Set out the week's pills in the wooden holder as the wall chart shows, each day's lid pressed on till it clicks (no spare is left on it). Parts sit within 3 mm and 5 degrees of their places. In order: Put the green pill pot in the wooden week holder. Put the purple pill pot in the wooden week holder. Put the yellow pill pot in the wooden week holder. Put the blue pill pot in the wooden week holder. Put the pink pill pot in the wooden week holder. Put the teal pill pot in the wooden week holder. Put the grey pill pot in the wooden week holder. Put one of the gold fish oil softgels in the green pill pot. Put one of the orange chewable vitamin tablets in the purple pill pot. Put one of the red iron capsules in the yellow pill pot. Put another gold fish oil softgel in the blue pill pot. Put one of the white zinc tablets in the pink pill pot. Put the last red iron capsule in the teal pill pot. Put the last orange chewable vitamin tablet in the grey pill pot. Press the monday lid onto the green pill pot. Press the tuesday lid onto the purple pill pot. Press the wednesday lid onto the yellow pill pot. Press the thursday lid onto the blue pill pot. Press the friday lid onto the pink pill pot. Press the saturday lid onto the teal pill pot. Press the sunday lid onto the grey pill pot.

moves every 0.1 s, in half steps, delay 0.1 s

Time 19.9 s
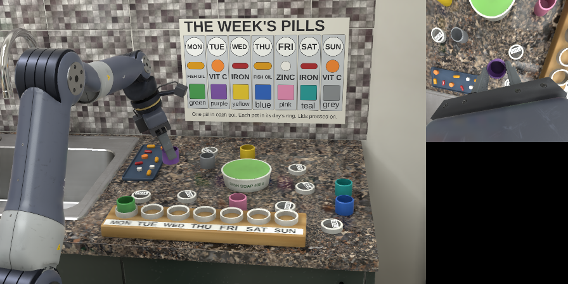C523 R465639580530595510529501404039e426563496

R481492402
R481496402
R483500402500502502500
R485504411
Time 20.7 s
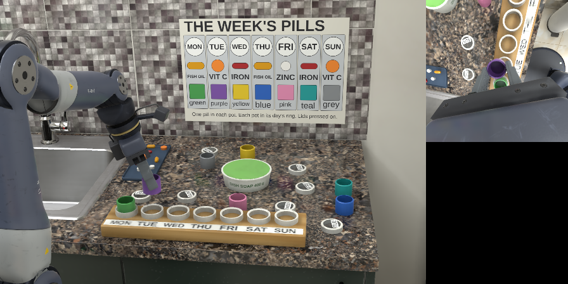C523 R458640541530595508527500404039e416552462

R500502490
hold
hold
hold
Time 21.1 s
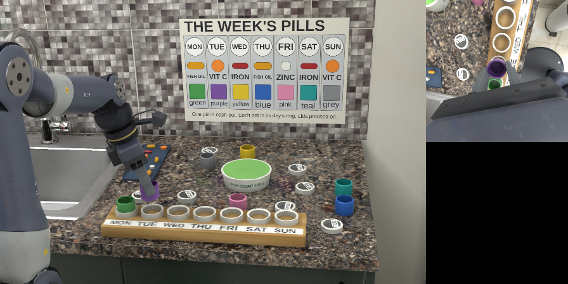C523 R458641539530595508527500404039e416552461

R500500500
hold
R502500500
R502500500
hold
R500500500
R500502500
R500510498
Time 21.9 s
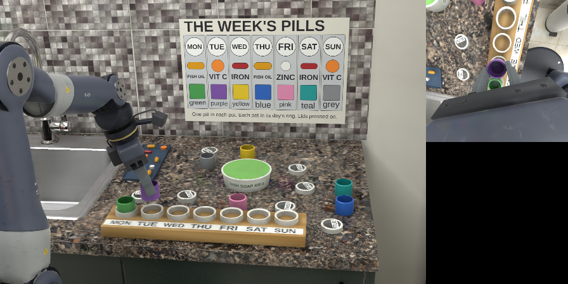C523 R458641539530595508527500404039e416552461

R502520498
R502528500
R502532500
R502530498
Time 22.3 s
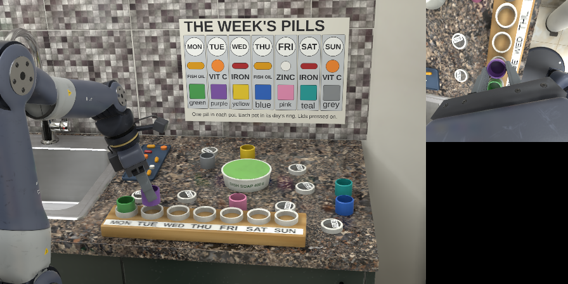C523 R458645539530595508527500404039e417552463

R500528498
R500522500
R502516500
R500506498
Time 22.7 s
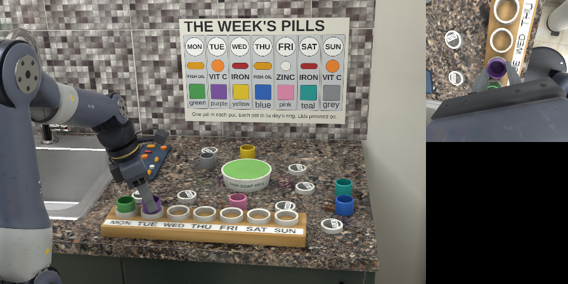C523 R458651539530595508527500404039e418552466

R500504498
hold
hold
R500504498500500500515
hold
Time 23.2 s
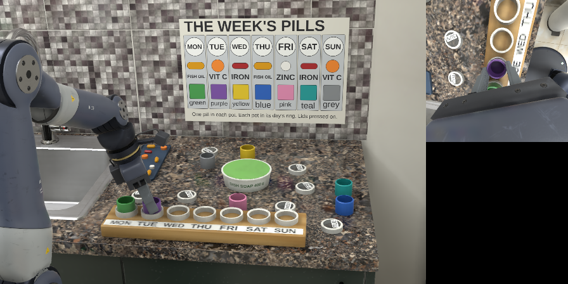C523 R458651539530595508527500404039e418552466

hold
hold
hold
hold
R500492500
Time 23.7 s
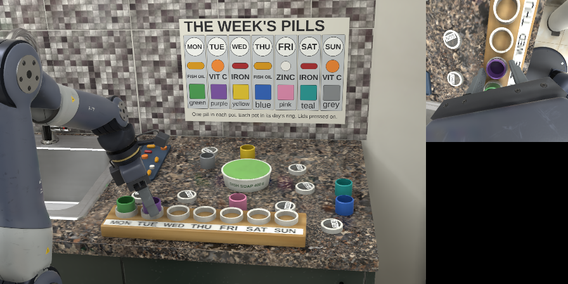C523 R458652539530595508527500404054e418552466

R500476500
R503462503500498500500
R508456510
R522460531501494496500
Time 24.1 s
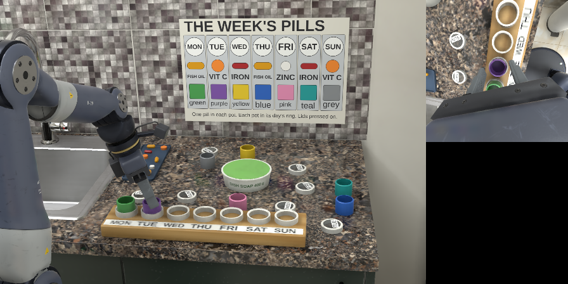C523 R458646540530595509528500404054e417552464

R542470560502488492500
R556480582504484493500
R560488589504484491500
R562494591505482489500
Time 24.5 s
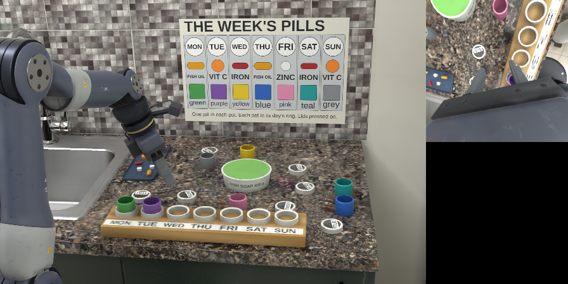C523 R468640554533593513537500407054e420553472

R560498591506482489500
R560502593506480489500
R560504593506480489500
R562506591506480489500
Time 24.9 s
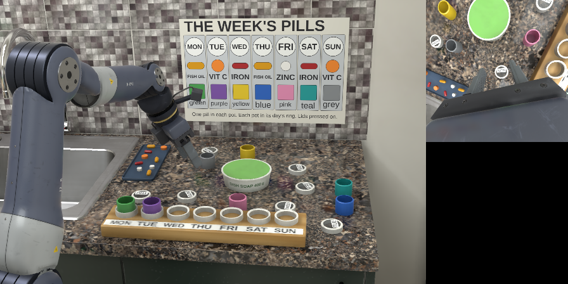C523 R483640577538590522551500414054e429561491

R560506593508480490500
R560508593508480490500
R558510590508480490500
R558514590510482490500
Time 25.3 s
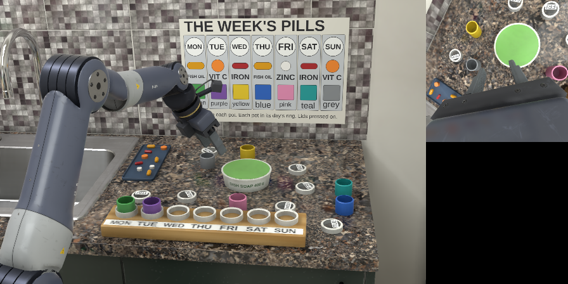C523 R494642595540586531562499421054e436568501

R558518590510482490500
R554520581508484492500
R544520569508486493500
R532518552505490495500
